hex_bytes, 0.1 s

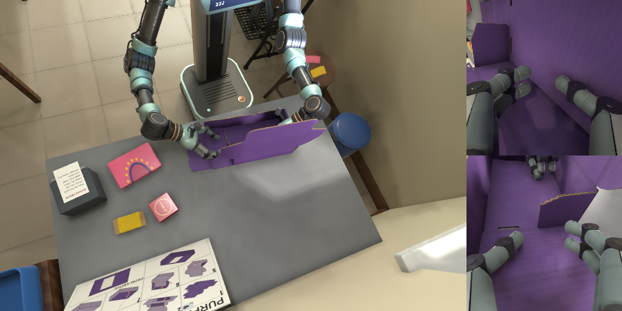R 30 854 337, 87 49 -4, 6 -20 -98, 50, tips 0 -34 145, 12 33 146, -12 33 146. L 211 864 349, -64 69 -34, 62 72 30, 29, tips 0 22 144, 12 -24 146, -12 -24 146. Base. Camera 895, 10 94 33, 99 -11 0

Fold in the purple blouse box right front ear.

7E97EB7908357D06BE7908007C480080083A80180083F7FC8008008008008008007CD800800800800800800800800800800800800
